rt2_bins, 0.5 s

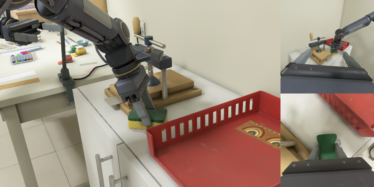R 587 -132 27, 27 -23 -94, -65 -76 0, 51. L 426 198 210, 64 -76 -7, -77 -64 -1, 110. Camera 287 -719 396, 39 82 -42, 89 -46 -7

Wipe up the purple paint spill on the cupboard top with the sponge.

0 125 122 128 128 128 128 139 128 128 128 128 128 128 0
